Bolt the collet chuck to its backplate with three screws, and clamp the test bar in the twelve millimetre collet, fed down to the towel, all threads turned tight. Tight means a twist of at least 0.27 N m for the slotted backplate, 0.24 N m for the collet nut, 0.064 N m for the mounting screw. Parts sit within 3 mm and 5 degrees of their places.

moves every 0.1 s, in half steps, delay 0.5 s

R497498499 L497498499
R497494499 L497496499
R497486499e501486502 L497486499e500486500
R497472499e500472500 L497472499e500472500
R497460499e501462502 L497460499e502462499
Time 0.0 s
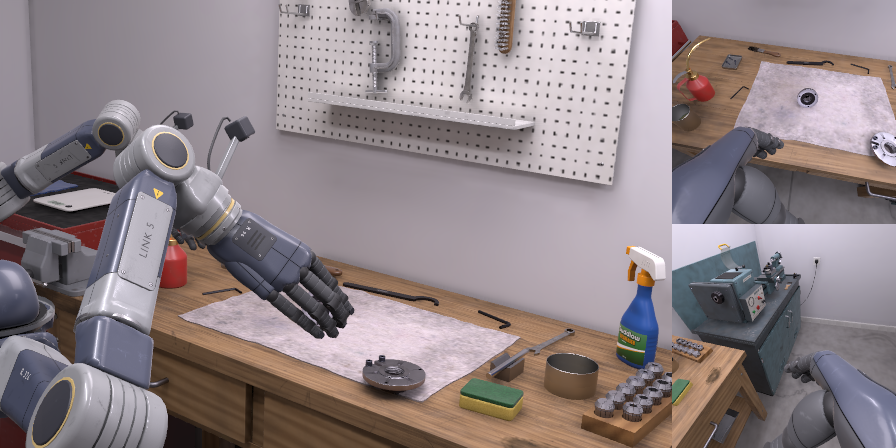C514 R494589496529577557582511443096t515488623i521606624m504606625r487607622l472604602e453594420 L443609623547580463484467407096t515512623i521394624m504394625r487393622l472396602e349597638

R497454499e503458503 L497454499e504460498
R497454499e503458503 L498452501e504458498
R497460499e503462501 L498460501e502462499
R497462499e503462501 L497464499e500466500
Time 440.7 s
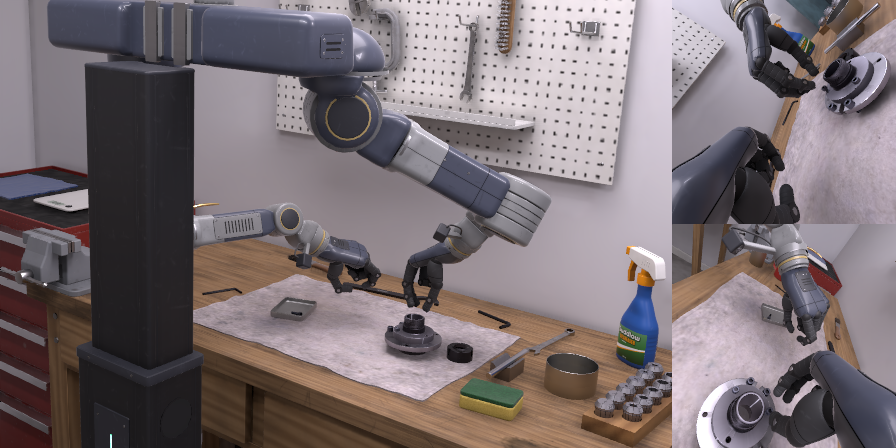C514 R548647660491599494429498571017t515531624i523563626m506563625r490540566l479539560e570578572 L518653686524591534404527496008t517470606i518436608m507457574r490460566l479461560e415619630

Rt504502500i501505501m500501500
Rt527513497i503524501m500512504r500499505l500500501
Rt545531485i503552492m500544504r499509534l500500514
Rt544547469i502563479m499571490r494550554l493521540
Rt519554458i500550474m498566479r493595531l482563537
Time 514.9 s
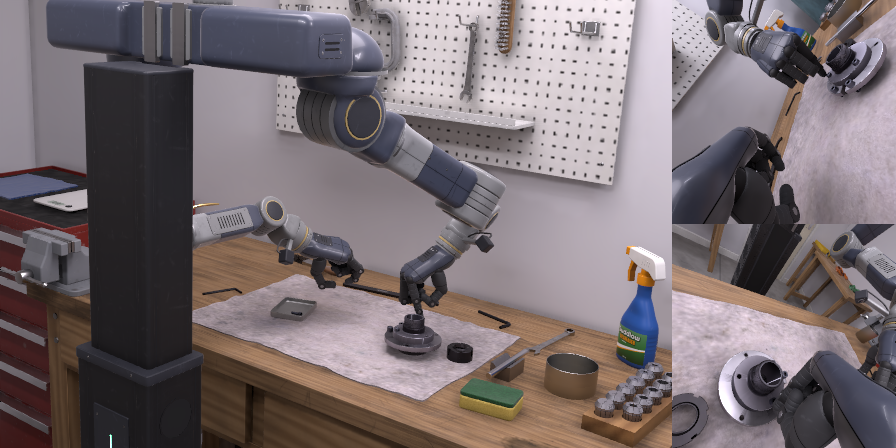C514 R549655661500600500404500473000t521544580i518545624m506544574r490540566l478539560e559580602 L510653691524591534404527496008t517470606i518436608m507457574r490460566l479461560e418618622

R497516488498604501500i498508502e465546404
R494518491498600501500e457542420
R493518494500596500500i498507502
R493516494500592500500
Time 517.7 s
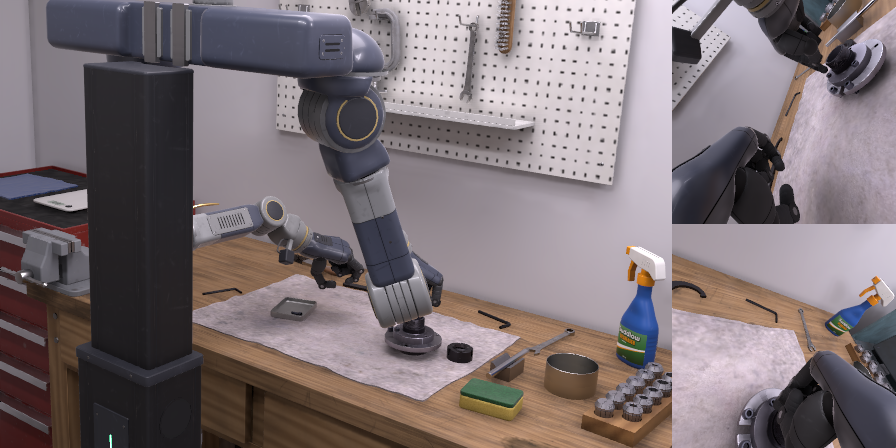C514 R547654658499600499594502534000t521544580i517546624m506544574r490540566l478539560e528615571 L510653691524591534404527496008t517470606i518436608m507457574r490460566l479461560e418619622

R505502496499408503500
R504500500499408503500
R503498503501408502500
R504496505501404502500
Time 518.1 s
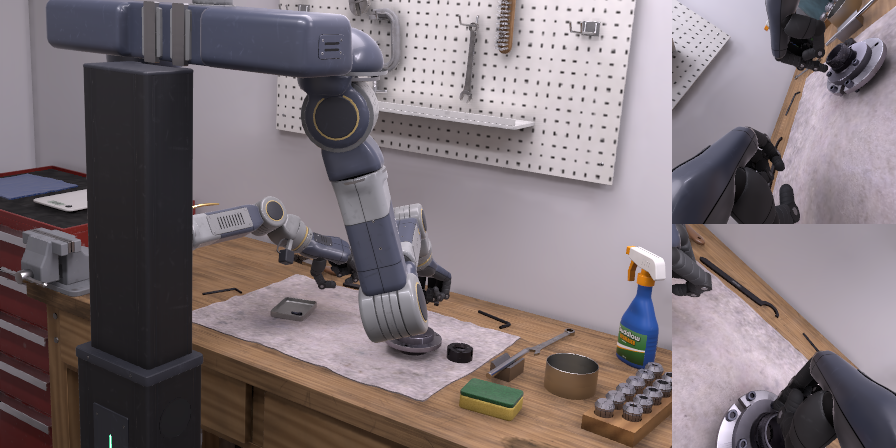C514 R548653658501600499535500594000t521544580i518547624m506544574r490540566l478539560e534611556 L510653692524591534404527496008t517470606i518436608m507457574r490460566l479461560e418619622

R502494506501398502500
R499494509501392502500
R497496510500386500500
R495498509500384500500e501446636
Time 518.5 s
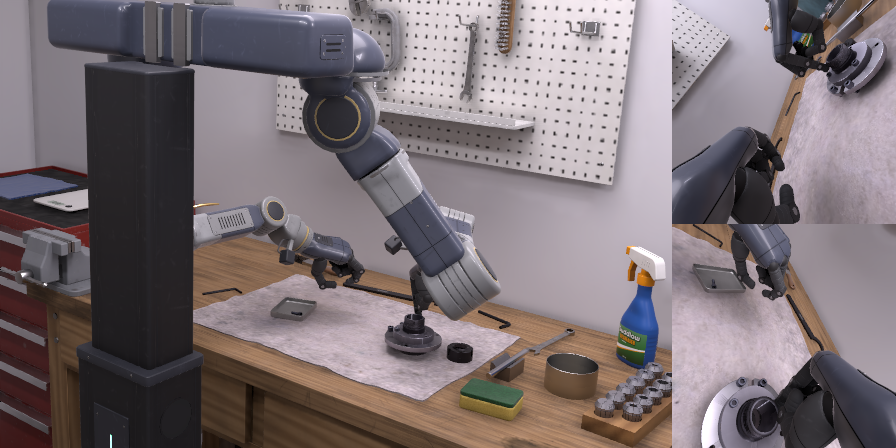C514 R549654657501600499474502597000t521544580i518548625m506544574r490540566l478539560e552600557 L510653691524591534404527496008t517470606i518436608m507457574r490460566l479461560e418619622

R493498509500386500500e481446635
R494496507501420502500e476464596
R496496502500468500500
hold
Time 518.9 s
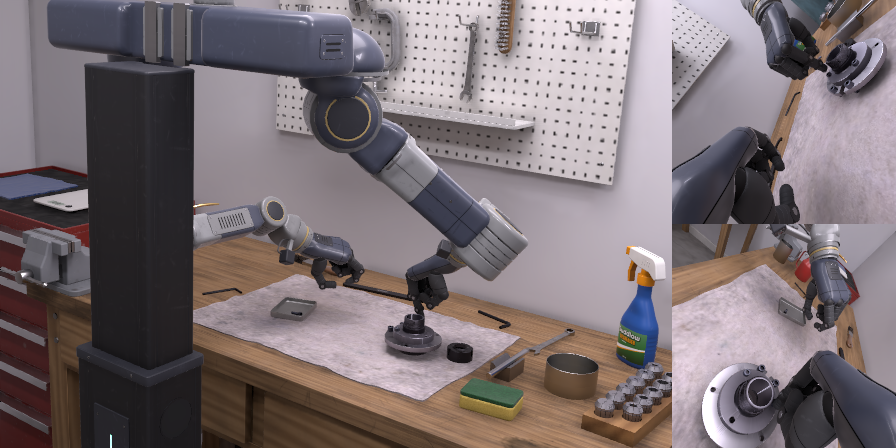C514 R550654659501600499409501541000t521544580i518548625m506544574r490540566l478539560e563587582 L510653691524591534404527496008t517470606i518436608m507457574r490460566l479461560e418619622

hold
R500498496500500500500
hold
R498502501
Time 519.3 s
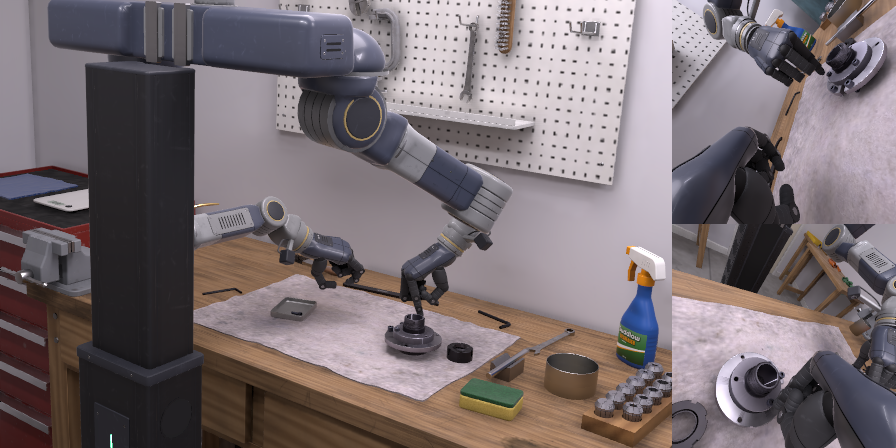C514 R549654661500600500403500476000t521544580i518548625m506544574r490540566l478539560e560580600 L510653692524591534404527496008t517470606i518436608m507457574r490460566l479461560e418619622

R500510500
R499514498
R499510498
R498510496
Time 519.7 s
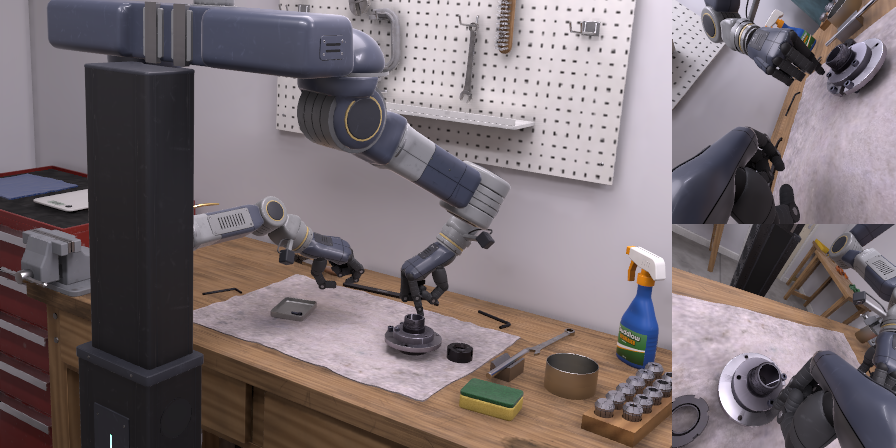C514 R549653660500600500404500474000t521544580i518548625m506544574r490540566l478539560e560580601 L510653691524591534404527496008t517470606i518436608m507457574r490460566l479461560e418619622

R497514493i499501500
R496516491500514500500
R499518487500558500500
R502516484499598498500i499503501e522546383
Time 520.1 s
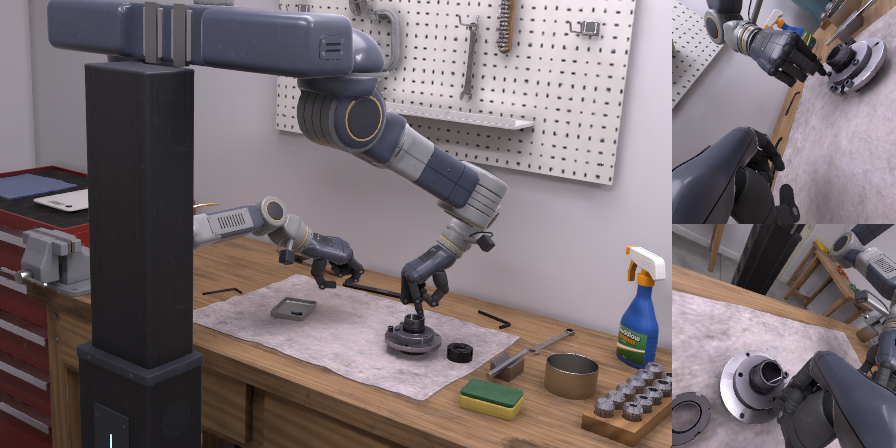C514 R549655661500600500404500474000t521544580i518547624m506544574r490540566l478539560e559580602 L510653692524591534404527496008t517470606i518436608m507457574r490460566l479461560e418619622

R503516486499614498500e507550368
R501516487500616500500i499504502e487552373
R500516489498612501500i499505502e473550386
R498518490498606501500i499506502e461546404
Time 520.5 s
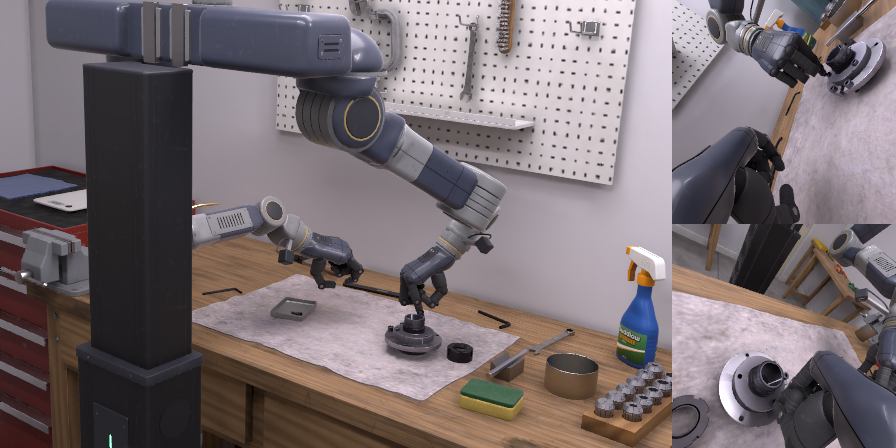C514 R548656660500600500403500478000t521544580i518544623m506544574r490540566l478539560e559581600 L510653692524591534404527496008t517470606i518436608m507457574r490460566l479461560e418619622

R496518491498600501500i499507502e453544422
R494518491498596501500e440548442
R493518492498592501500i498507502e420560463
R491516495498590501500
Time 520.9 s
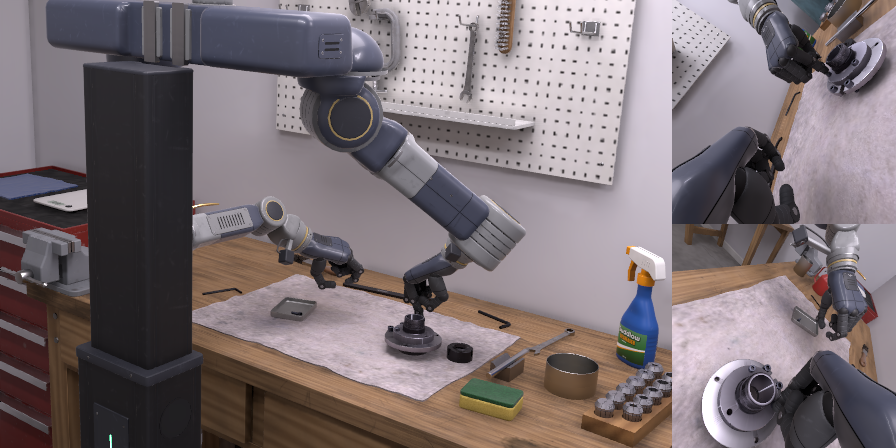C514 R549656659501600500416501554000t521544580i518544623m506544574r490540566l478539560e562591574 L510653691524591534404527496008t517470606i518436608m507457574r490460566l479461560e418618622

R492516497498590501500i498508502
R493516499498596501500
R493516499498600501500
R492516497498600501500e450520548
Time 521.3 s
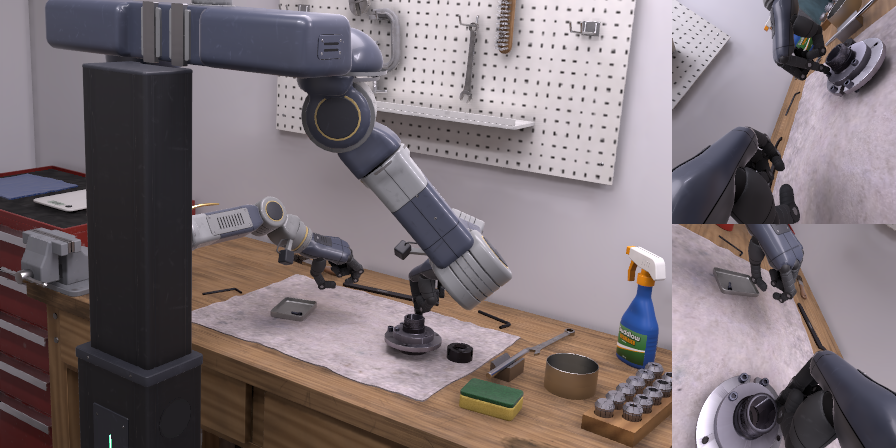C514 R549656658500600500477500597000t521544580i517546624m506544574r490540566l478539560e552600557 L510653691524591534404527496008t517470606i518436608m507457574r490460566l479461560e418619622

R494516496496596502500e510500556
R496516500498596501500i498509503e538488573
R496516502498600501500e541480591
R496516500498604501500e530474605
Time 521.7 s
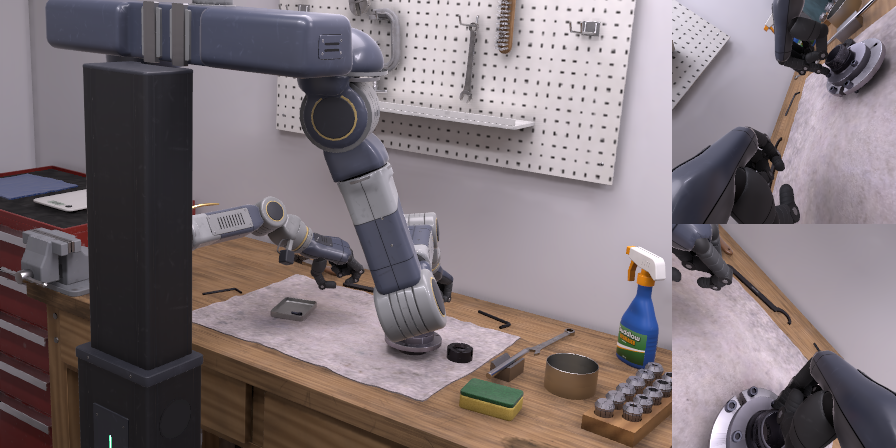C514 R549656658500600501545499589000t521544580i517546624m506544574r490540566l478539560e529614557 L510653691524591534404527496008t517470606i518436608m507457574r490460566l479461560e417619622

R496516500499610503500e514470609
R494514502499610503500e499468604
R494502500498572501500i498511503e495476567
R495488498498522501500i498511503
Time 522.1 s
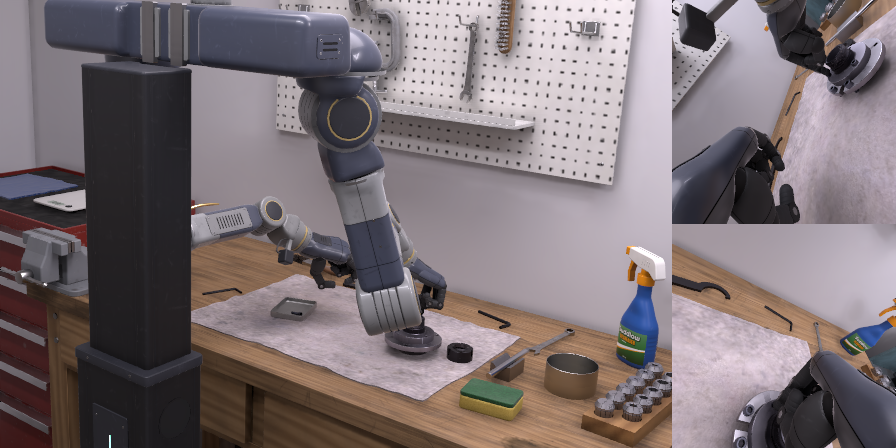C514 R548656658500600500593500536000t521544580i517546624m506544574r490540566l478539560e527615570 L510653691524591534404527496008t517470606i518436608m507457574r490460566l479461560e417619622

R500488496500462500500i498511503
R501492491502412499500i499504501
R500496489501394502500i501496499e498532395
R499498492500392500500i501493498e485526394
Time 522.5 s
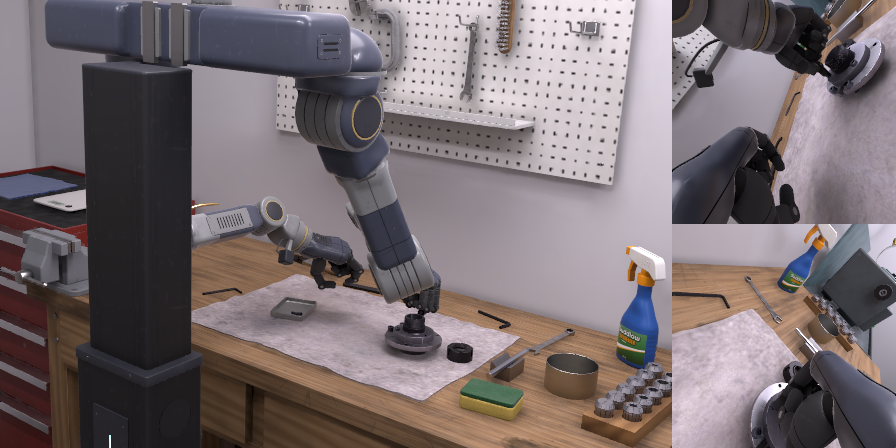C514 R547656659500600500588500452000t521544580i517548624m506544574r490540566l478539560e531608595 L510653692524591534404527496008t517470606i518436608m507457574r490460566l479461560e417619622

R498500496502396499500i501495499e466524400
R499500498502402499500
R502498499502404499500i501496499e466510432
R503498501502402499500
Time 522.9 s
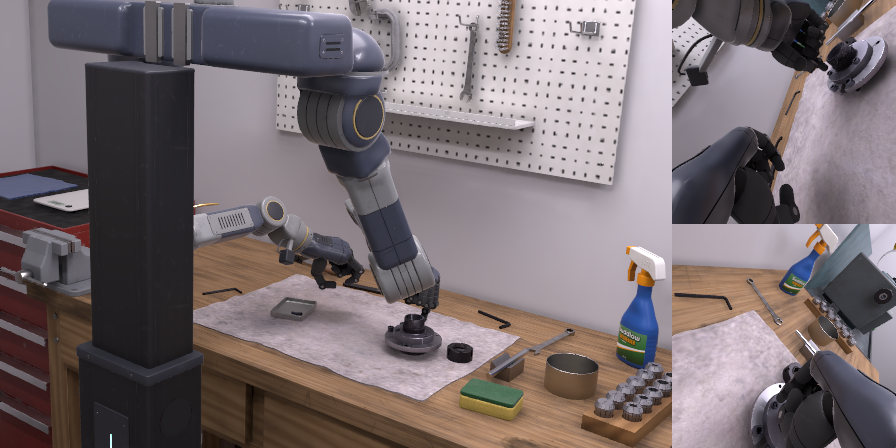C514 R548654659500600500598500478000t521544580i515559627m506544574r490540566l478539560e531611587 L510653692524591534404527496008t517470606i518436608m507457574r490460566l479461560e418619622

R504500498500400500500i500497499e561474454
R503500497500402500500
R505500496501406502500
R506500498501408502500
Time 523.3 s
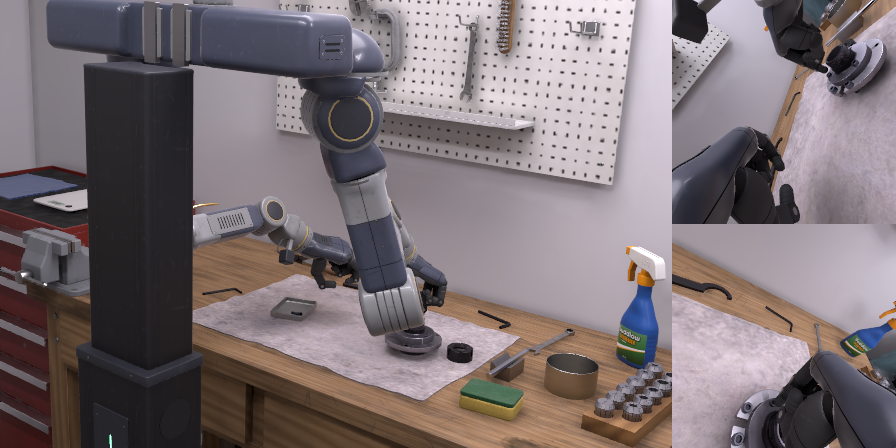C514 R548654657499600499584501554000t521544580i517552626m506544574r490540566l478539560e524616565 L510653691524591534404527496008t517470606i518436608m507457574r490460566l479461560e418619622

R504500500499408503500
R503498501499406503500
R502496506501402502500
R501496508501398502500
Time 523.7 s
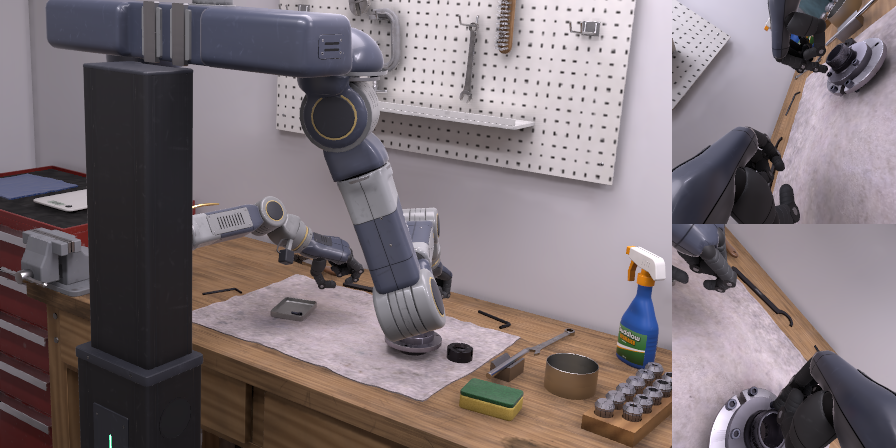C514 R548654658501600499525501597000t521544580i517548625m506544574r490540566l478539560e535611555 L510653692524591534404527496008t517470606i518436608m507457574r490460566l479461560e418619622

R499496509501392502500
R497496508501386502500
R495496509500384500500e499446636
R493496509502388499500e481446635
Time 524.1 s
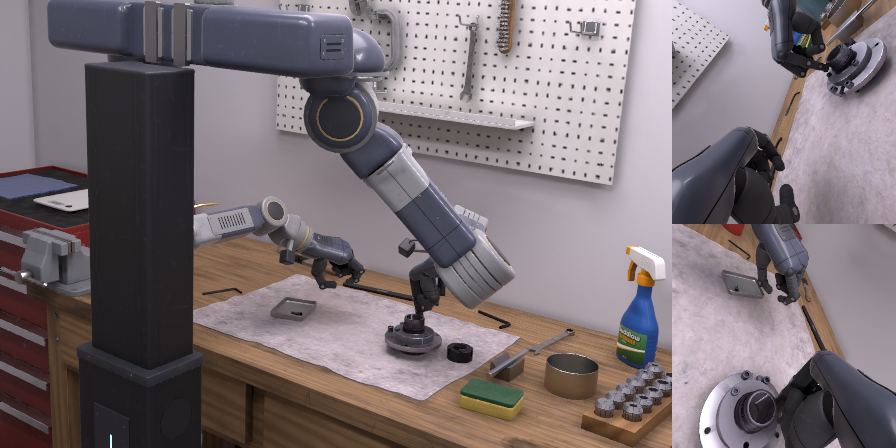C514 R550655657501600499456501590000t521544580i517548625m506544574r490540566l478539560e556597559 L510653692524591534404527496008t517470606i518436608m507457574r490460566l479461560e418619622

R494496507500424500500
R496496502500470500500
hold
hold
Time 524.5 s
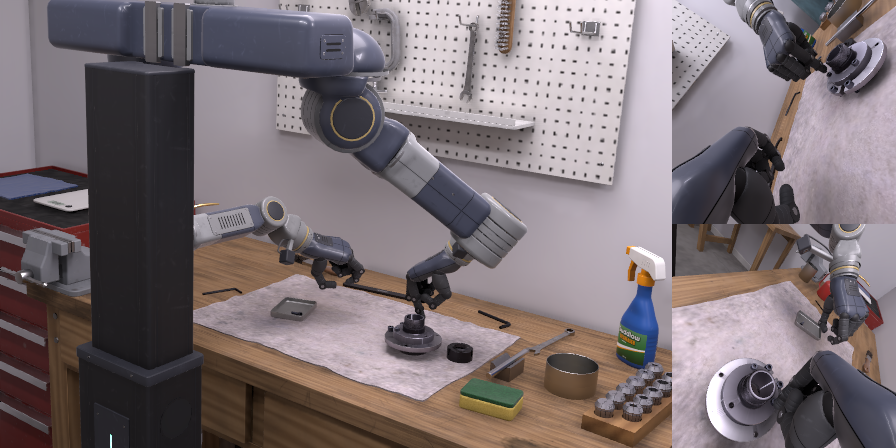C514 R550654659500600499404500529000t521544580i517548625m506544574r490540566l478539560e563587582 L510653692524591534404527496008t517470606i518436608m507457574r490460566l479461560e418619622

hold
hold
R497506499
R498514496
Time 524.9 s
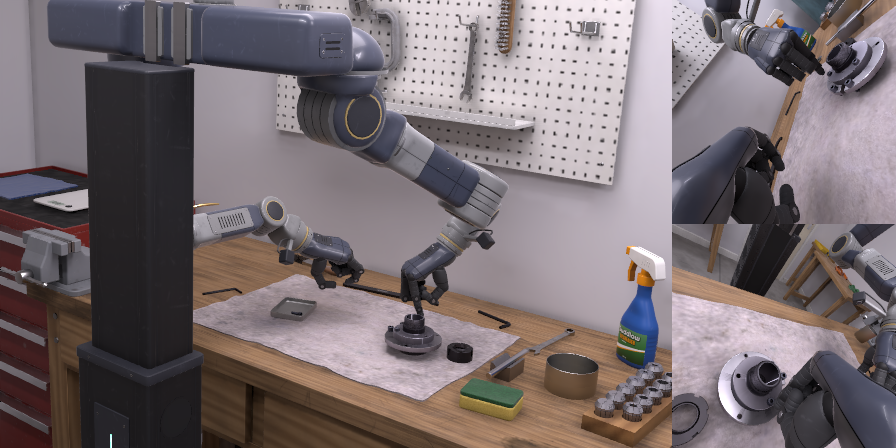C514 R549654661500600500404500473000t521544580i517548625m506544574r490540566l478539560e559580601 L510653692524591534404527496008t517470606i518436608m507457574r490460566l479461560e418618621

R498512494
R498508496i500499500
R498514494
R497516493500508500500i500501500
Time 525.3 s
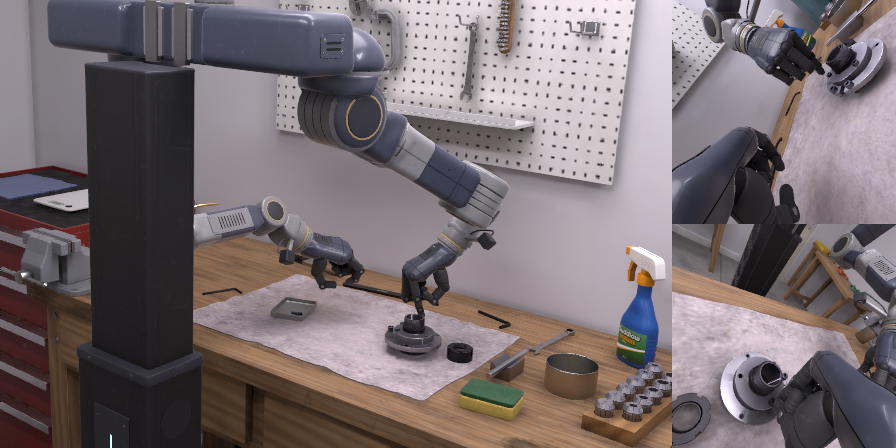C514 R550654660500600500404500473000t521544580i517548625m506544574r490540566l478539560e559580601 L510653692524591534404527496008t517470606i518436608m507457574r490460566l479461560e418618622

R498518490499548498500
R501516487497592499500i500502501e523542391
R504516483498612501500i499507503e514550369
R502516484500616500500e492554369
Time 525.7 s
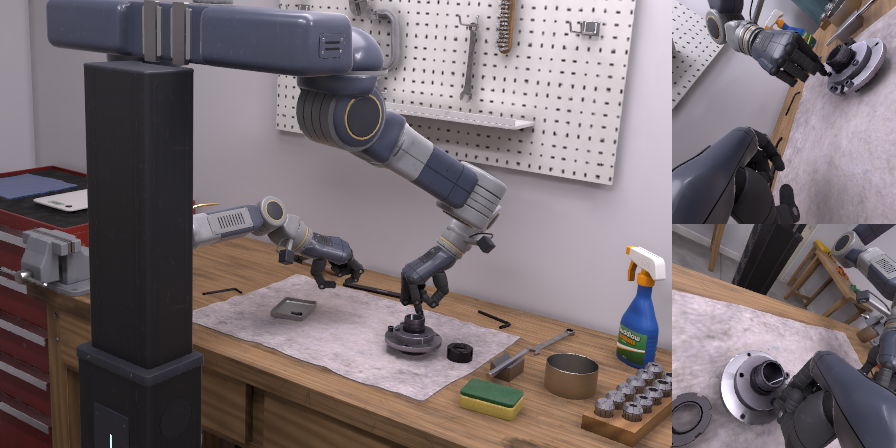C514 R549655660500600500404500473000t521544580i517547624m506544574r490540566l478539560e559580601 L510653692524591534404527496008t517470606i518436608m507457574r490460566l479461560e418618622

R501518487500614500500i499505502e473552381
R497518488498608501500i499505502
R495518489498602501500i499505502
R494518491498596501500
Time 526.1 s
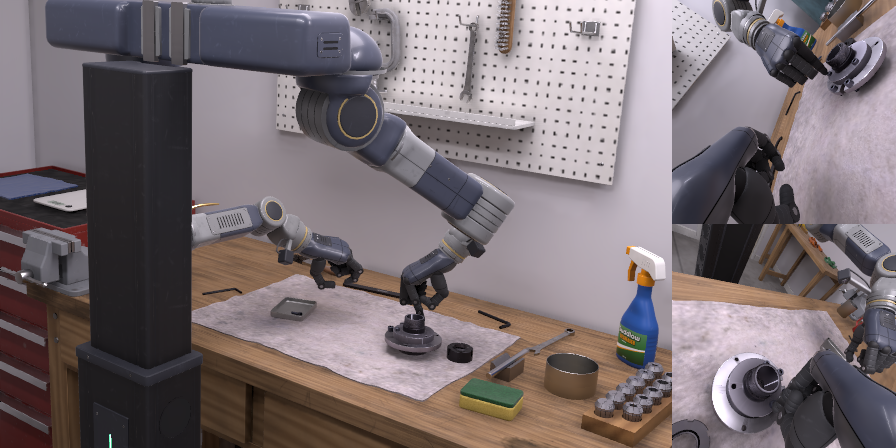C514 R549656660501600500400501509000t521543580i518543623m506544574r490540566l478539560e562585589 L509653692524591534404527496008t517470606i518436608m507457574r490460566l479461560e418619622

R493518494498592501500i499505501
R493518494496590502500i499504501
R493518494496590502500i499506502
R493518494498594501500i499508503
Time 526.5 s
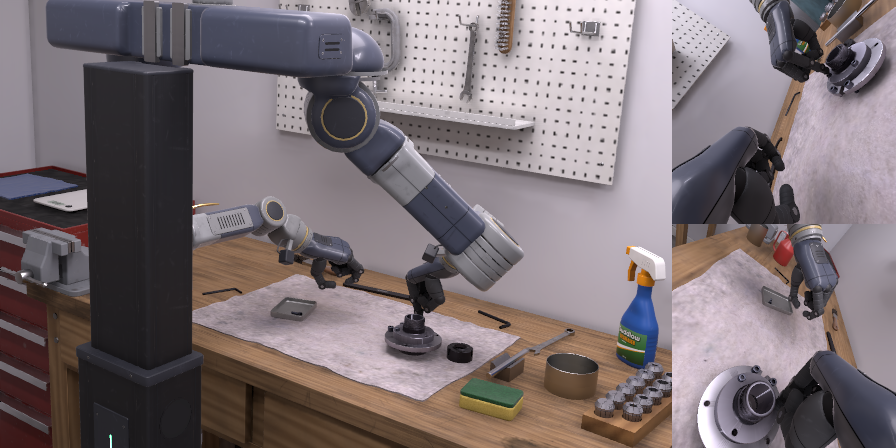C514 R549656659500600500441500581000t521544580i517546624m506544574r490540566l478539560e558595564 L510653691524591534404527496008t517470606i518436608m507457574r490460566l479461560e418618622

R492516497498598501500i499506502
R492518497496600502500i499503501e434526550
R494518496496596502500e498504555
R497520497496592502500e533492564
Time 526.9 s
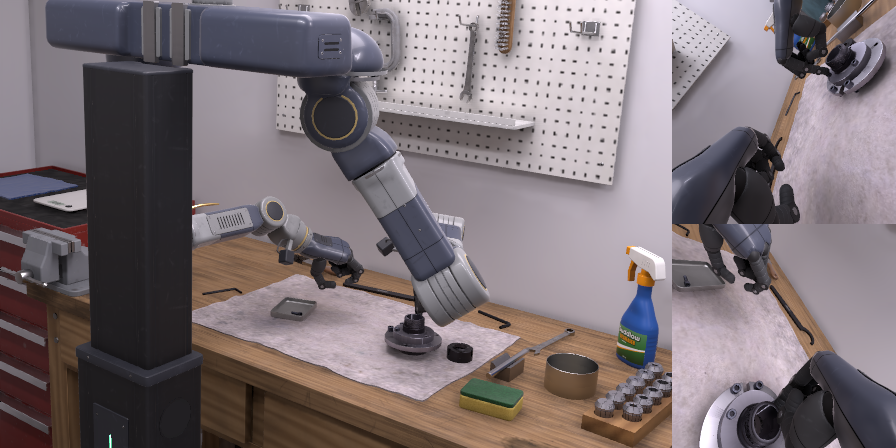C514 R549656658500600501508499600000t521544580i517548624m506544574r490540566l478539560e544606554 L510653691524591534404527496008t517470606i518436608m507457574r490460566l479461560e417619622

R497518499498596501500e543484584
R496516500498602501500e536476600
R496516500498608501500i499506502e521470610
R496514500499614503500i499507502e504466611
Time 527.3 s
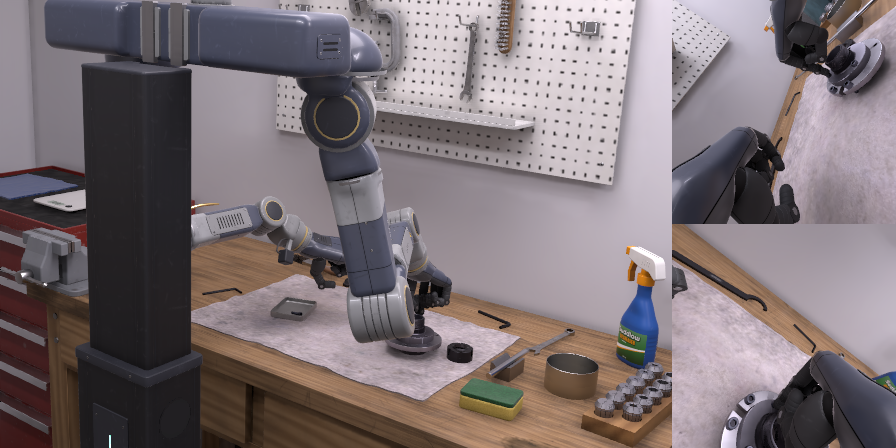C514 R548656658500600501572499570000t521544580i517548625m506544574r490540566l478539560e522616561 L509653691524591534404527496008t517470606i518436608m507457574r490460566l479461560e417619622

R492504501499586503500i499508502
R491490499498540501500
R497486497500480500500i499506502
R501488493500424500500i499503501
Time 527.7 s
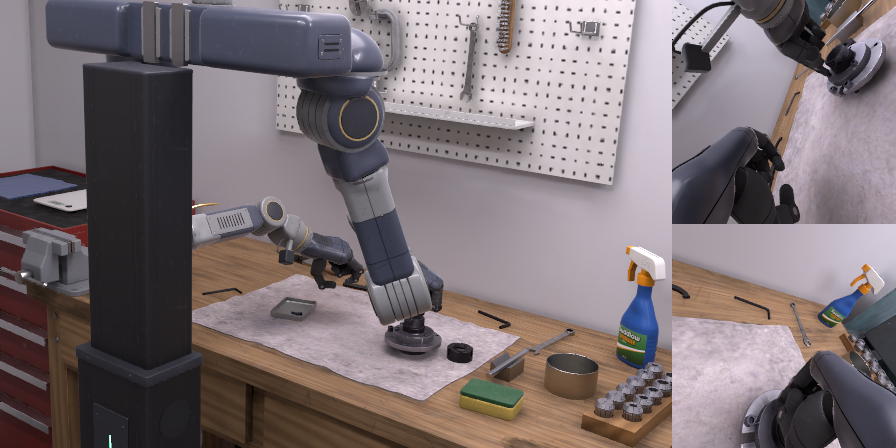C514 R548656658500600501600500504000t521544580i518545624m506544574r490540566l478539560e530613579 L510653691524591534404527496008t517470606i518436608m507457574r490460566l479461560e417619622

R498494490501398502500i499500500e501528402
R497498493500396500500i500496499e490526396
R500500494500400500500i501496499e471524402
R501500497500402500500
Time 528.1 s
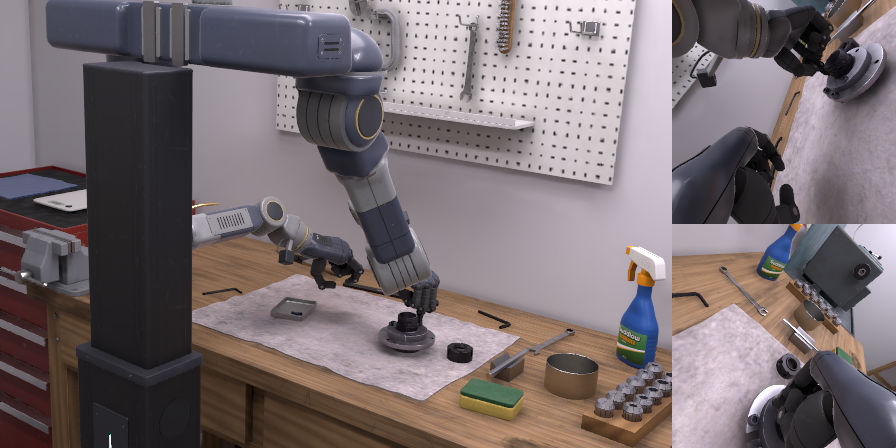C514 R547656659500600500585500448000t521544580i517550625m506544574r490540566l478539560e530608595 L510653692524591534404527496008t517470606i518436608m507457574r490460566l479461560e417619622

R502500499502402499500e457514427
R502498499502402499500
R502498499502402499500e541482451
R504500498502402499500
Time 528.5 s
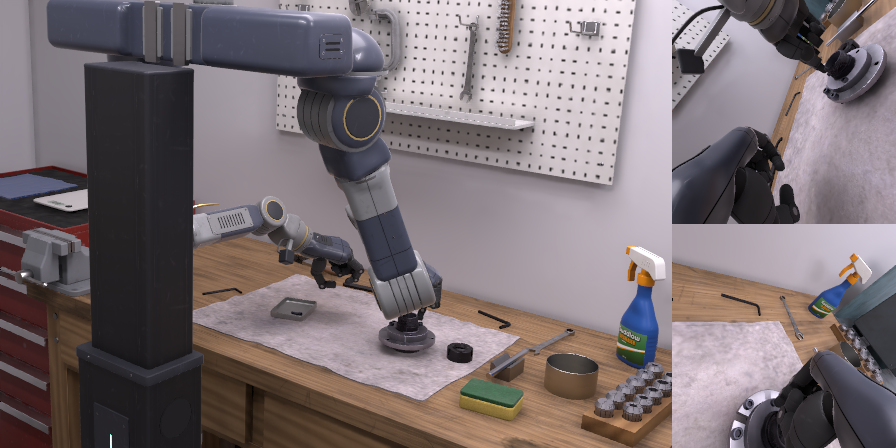C514 R547654658499600500599501512000t521544580i517551625m506544574r490540566l478539560e530613577 L510653691524591534404527496008t517470606i518436608m507457574r490460566l479461560e418618622

R505502496498404501500
R505502496499408503500
R506500498499408503500
R504498500499408503500
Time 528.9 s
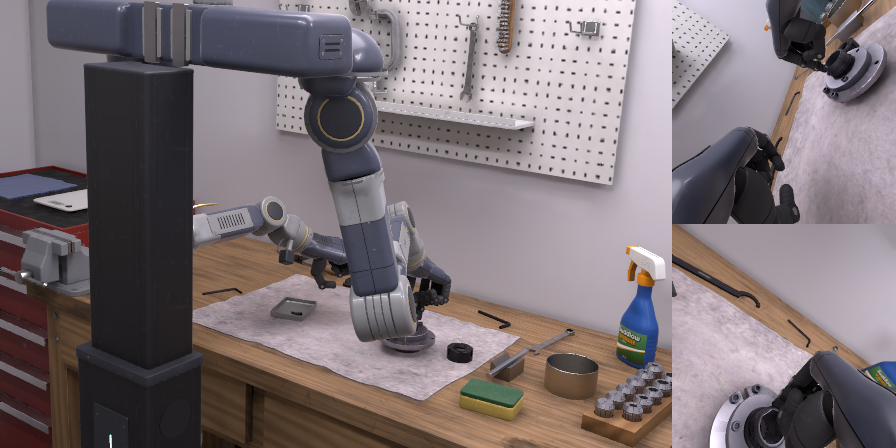C514 R548654658500600500557500582000t521544580i517548625m506544574r490540566l478539560e526615558 L510653692524591534404527496008t517470606i518436608m507457574r490460566l479461560e418619622

R504496505501406502500
R502496506501400502500
R499496507501394502500
R497496510501388502500
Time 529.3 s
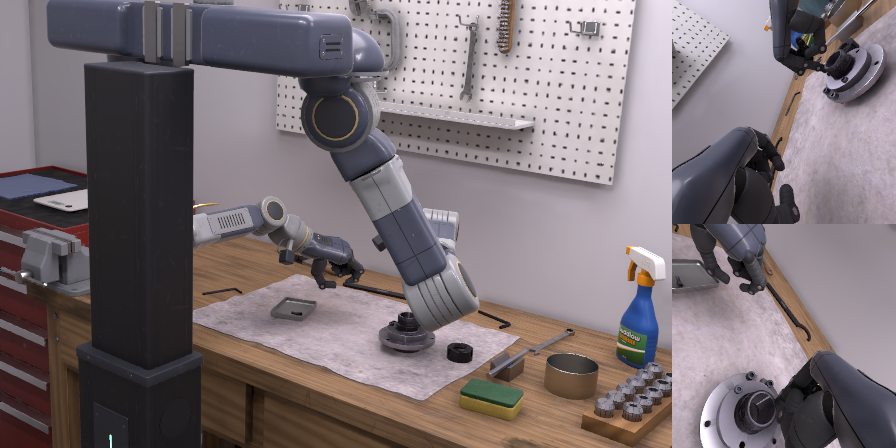C514 R549654657501600499488501599000t521544580i517548625m506544574r490540566l478539560e551601556 L510653692524591534404527496008t517470606i518436608m507457574r490460566l479461560e418619622

R497496510500384500500
R495496509500384500500
R494496507500408500500e477456613
R495496504500454500500e485474560
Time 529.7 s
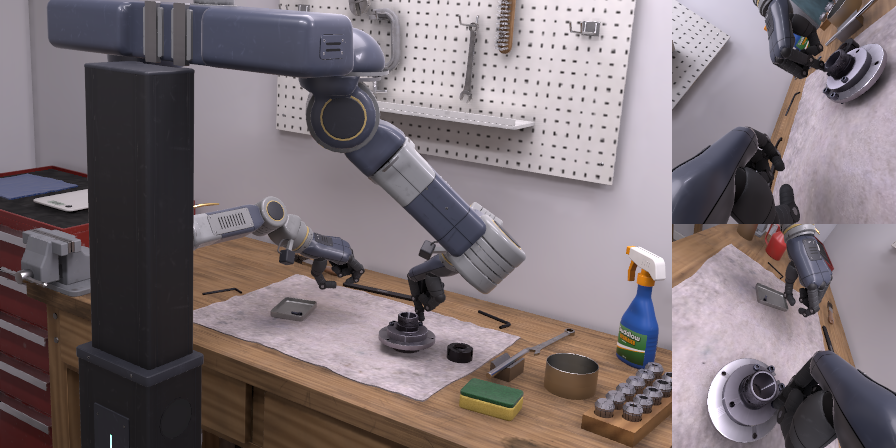C514 R550655658501600499431501572000t521544580i517548625m506544574r490540566l478539560e560593566 L510653691524591534404527496008t517470606i518436608m507457574r490460566l479461560e418619622

hold
R500500494500498500500
R500500496
R499500498
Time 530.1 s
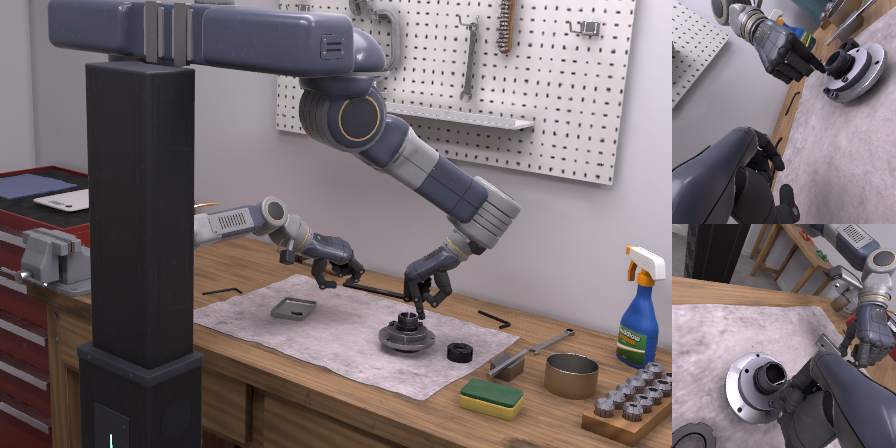C514 R550654660500600500400500494000t521544580i517548625m506544574r490540566l478539560e561583594 L510653692524591534404527496008t517470606i518436608m507457574r490460566l479461560e418619622

R499502498
R502510495
R503514492
R502510495
